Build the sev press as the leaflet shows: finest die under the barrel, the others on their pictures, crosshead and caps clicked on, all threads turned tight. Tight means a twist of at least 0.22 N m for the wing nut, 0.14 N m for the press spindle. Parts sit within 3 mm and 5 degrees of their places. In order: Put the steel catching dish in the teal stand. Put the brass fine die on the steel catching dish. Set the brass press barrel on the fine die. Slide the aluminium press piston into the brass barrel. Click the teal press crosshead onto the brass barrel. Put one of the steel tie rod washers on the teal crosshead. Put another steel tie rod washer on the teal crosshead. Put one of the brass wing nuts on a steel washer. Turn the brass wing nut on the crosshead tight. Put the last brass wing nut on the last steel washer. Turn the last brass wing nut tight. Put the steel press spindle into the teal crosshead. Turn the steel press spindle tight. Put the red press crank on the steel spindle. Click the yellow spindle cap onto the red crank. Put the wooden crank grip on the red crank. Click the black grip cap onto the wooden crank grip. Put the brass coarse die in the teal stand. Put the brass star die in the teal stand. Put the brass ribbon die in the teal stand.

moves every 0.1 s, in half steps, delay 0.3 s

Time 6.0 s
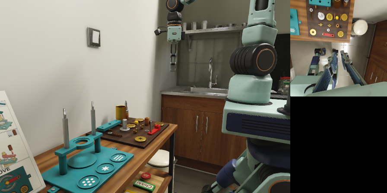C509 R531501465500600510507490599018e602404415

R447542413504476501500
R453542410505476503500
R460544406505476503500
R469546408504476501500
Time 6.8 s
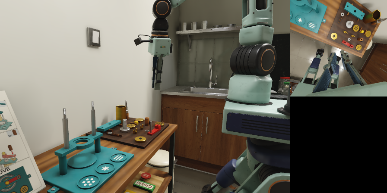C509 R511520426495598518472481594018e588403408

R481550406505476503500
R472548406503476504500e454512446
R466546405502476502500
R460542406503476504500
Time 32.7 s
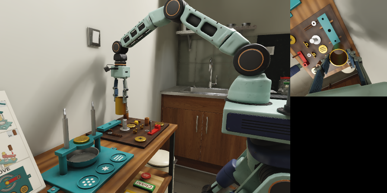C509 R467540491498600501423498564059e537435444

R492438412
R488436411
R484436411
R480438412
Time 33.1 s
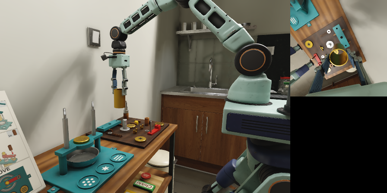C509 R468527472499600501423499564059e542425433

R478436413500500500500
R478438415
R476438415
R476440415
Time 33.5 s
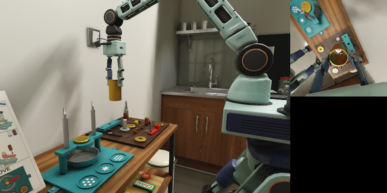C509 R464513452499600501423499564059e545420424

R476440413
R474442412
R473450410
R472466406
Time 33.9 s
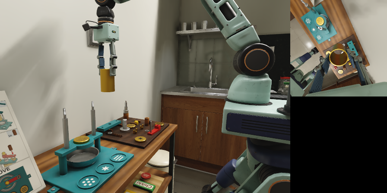C509 R460500433499600501423499564059e546418417

R471482402
R470512404
R472544416
R480572433
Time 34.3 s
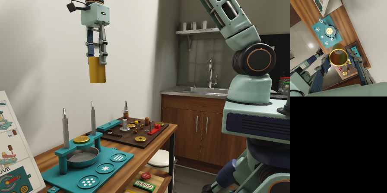C509 R454491413499600501423499564059e541421410

R486588452
R491598467
R494602479
R498596488
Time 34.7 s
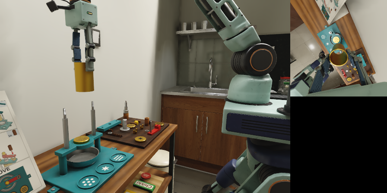C509 R449503395499600501423499564059e536425405

R499588494
R499568496
R502550498
R500528500
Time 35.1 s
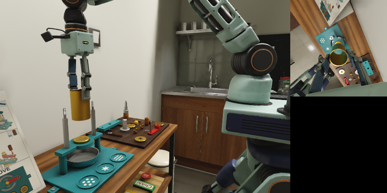C509 R448525391499600500423499564059e530430404

R500516502
hold
hold
hold
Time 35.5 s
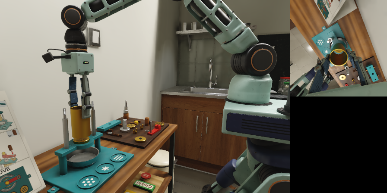C509 R447535391499600500423499564059e528433403

hold
hold
R502500500
R502502500498500500500
R500504500
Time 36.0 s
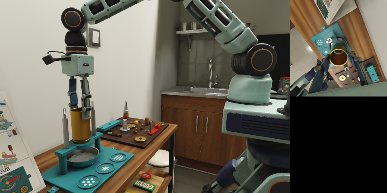C509 R447536391499600500423499564059e528433404

R500506500
R500508500
R500506500
R500506500
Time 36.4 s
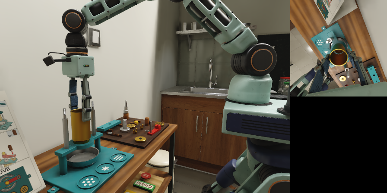C509 R447538391499600499423500564059e527433404

R502506500
R502504500
hold
hold
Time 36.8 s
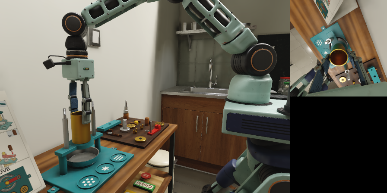C509 R447540391499600500423499564059e527434404

R500502500500500500510
hold
hold
hold
hold
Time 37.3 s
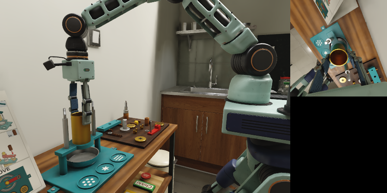C509 R447540391498600500423499564061e527434404

hold
R500482500
R500462502
R501436504
R504420511500500500468
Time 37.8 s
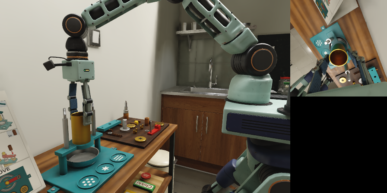C509 R447540391499600500423499564069e527433404

R513424532e532468506
R524438554
R532466575
R537492590
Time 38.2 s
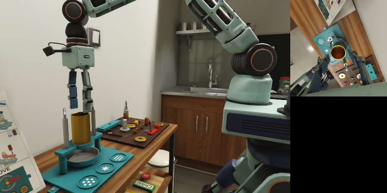C509 R448525393498600500423499564067e533428405

R540516594
R539528590
R537536590
R536540586
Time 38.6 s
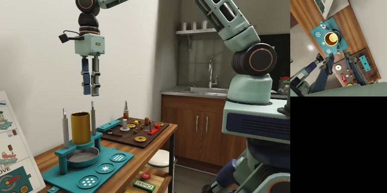C509 R455520410498600500423499564037e540422412

R537544588
R536544586
R536548584
R534550585
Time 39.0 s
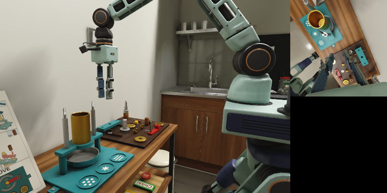C509 R463528430499600499423499564037e542421420

R531552581502500500500
R532556577
R528560566
R523558552
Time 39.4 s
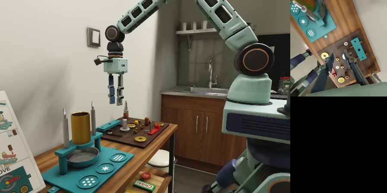C509 R470539448499600500423499564037e542423428

R516552536
R509542523
R502526510
R503516504
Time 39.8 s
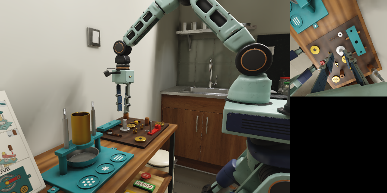C509 R475552462499600500423499564037e539428436

R500506500
hold
R500500500500498500500
R500500500
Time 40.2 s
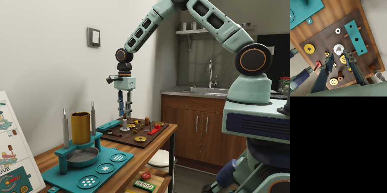C509 R476557464499600500423499564037e538430437

hold
hold
R498514498500502500500
R496526499
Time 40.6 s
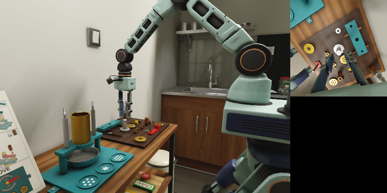C509 R476557464499600500422499563037e538430437

R498526500
R500516502
hold
R500504500
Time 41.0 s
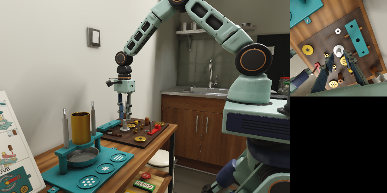C509 R476561464499600500423499564037e536432438

hold
R500500500500500500463
hold
hold
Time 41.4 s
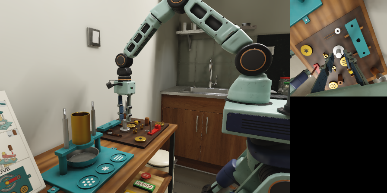C509 R476562464499600500423499564037e535433438

hold
hold
hold
hold
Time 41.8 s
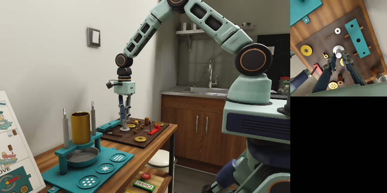C509 R476562464499600500423499564021e535433438

hold
R500480498
R500458498
R496430493
R493410487
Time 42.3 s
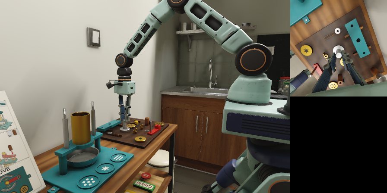C509 R476562464499600500423499564021e536432438

R488398474
R486400462
R480408451
R475416440
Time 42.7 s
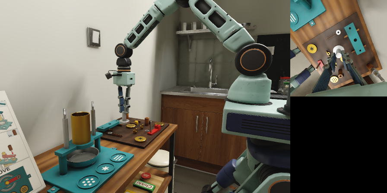C509 R475545462499600501423499564021e543424433

R471424430
R468432423e504488458
R464442416500500500500
R463450410
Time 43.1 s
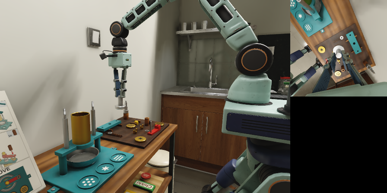C509 R470525450499600501423499564021e547419425

R462458408
R460462406
R459468402
R459474402
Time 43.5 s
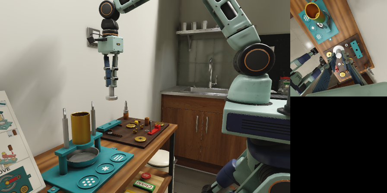C509 R463513431499600501423499564021e546418417

R459480400
R459492400
R463516412
R471536428
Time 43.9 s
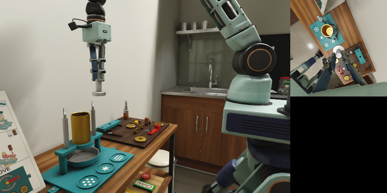C509 R455506410499600501423499564021e540421410

R481546457
R492544483
R500534498
R500518500
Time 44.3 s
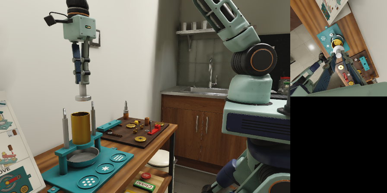C509 R448511391499600501423499564021e533427404

R500508500
hold
hold
hold
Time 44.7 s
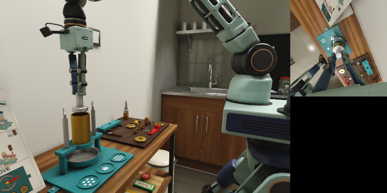C509 R447517390499600500423499564021e532428404

R500500500
R500504500
R500508502
R500510502
R502510500
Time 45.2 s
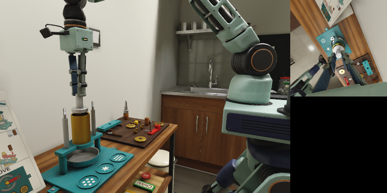C509 R447518391499600500423499564021e532428404

R502510500
R500510500
R500512500
R500512500
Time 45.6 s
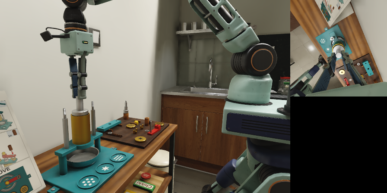C509 R447520391499600500423499564021e532428404

R500510500
R500508500
R500508500
R500510500
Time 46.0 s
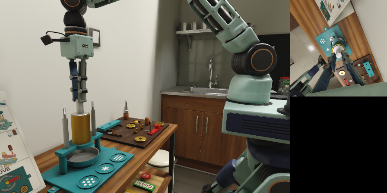C509 R447523391499600500423499564021e531429404

R500510500
R500510500
R500510500
R502510500
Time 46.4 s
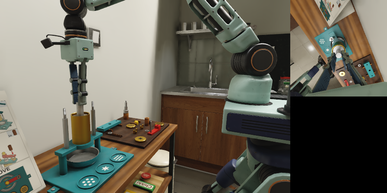C509 R447525391499600500423499564021e531430404

R502510500
R500510500
R498510500
R500510500
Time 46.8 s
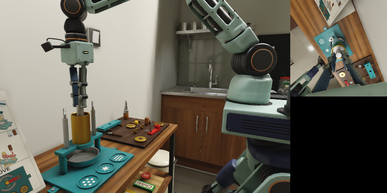C509 R448528391499600500423499564021e530430404

R500510500
R500510500
R500510502
R500510502
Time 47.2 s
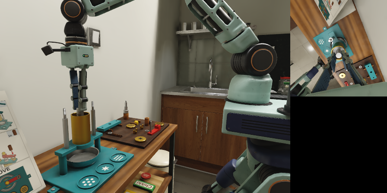C509 R447530391499600500423499564021e530431404

R500510500
R500510500
R502510500
R502510500
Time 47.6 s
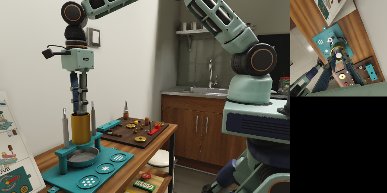C509 R447533391499600500423499564021e529432404

R500510500
hold
R500502500
hold
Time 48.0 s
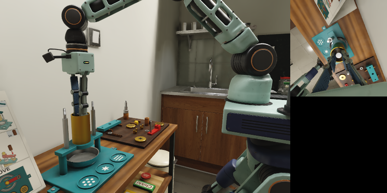C509 R447535391499600500423499564021e528432404

hold
hold
R500500500500500500510
R500500500500500500504
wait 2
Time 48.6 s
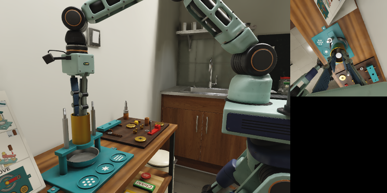C509 R447535391499600500423499564022e528432404

hold
hold
R500482500
R498464502
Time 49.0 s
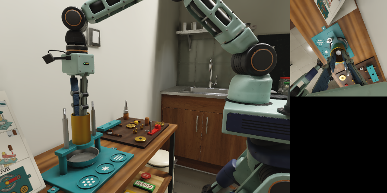C509 R447535391499600500423499564024e528432404

R494460520
R488474541498498500500
R481500567498496498500
R481524586500494498500
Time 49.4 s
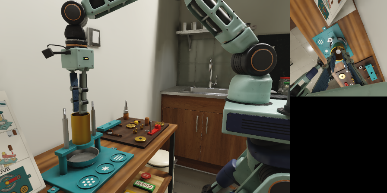C509 R447530392499600500423499564025e529431404

R487538597500492500500
R499542602500490502500
R509542604500490502500
R514542599502492500534
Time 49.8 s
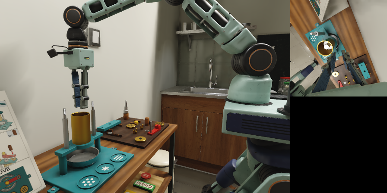C509 R443533409499600499420500560025e526435413

R518542598502492500500
R520542598500490502500
R522540598500490500500
R525542601502490500500
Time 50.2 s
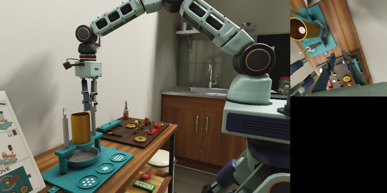C509 R445542432499600500416499554037e526438423

R524542597502492500500
R526544597500492502500
R523546591500492502500
R521548579500492500500
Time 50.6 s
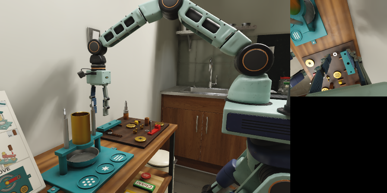C509 R450551453499600500412499548059e526442435

R514544556
R508538537
R504528520
R502518508
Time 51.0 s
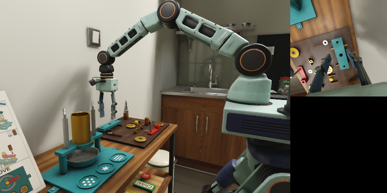C509 R454561470499600500410500544059e526448445

hold
hold
hold
hold
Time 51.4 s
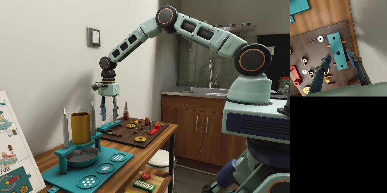C509 R455566473499600500410499544059e525451446

R500512498502498500500e494502493
R502522498e491508494
R500526498e493510497
R500522502e496510501
R500516502
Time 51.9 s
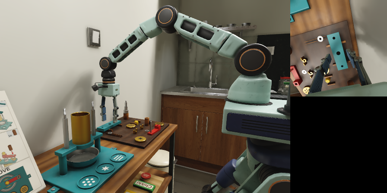C509 R455567473499600501410499543059e524452445

R500510500
hold
hold
R500500500500500502460
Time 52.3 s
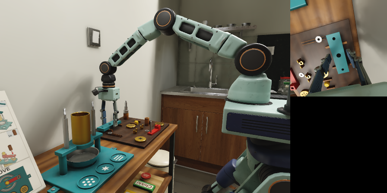C509 R455572473499600501410499543059e523454446

R500500500500500502460
R500500500500500500460
R500500500500500498460
R500500500500500500490
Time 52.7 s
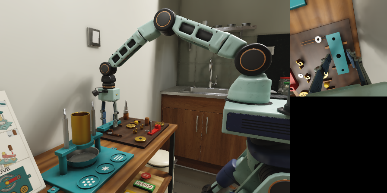C509 R455572473499600501410498543055e524453446

R500500500500500500490
R500500500500500500490
hold
hold
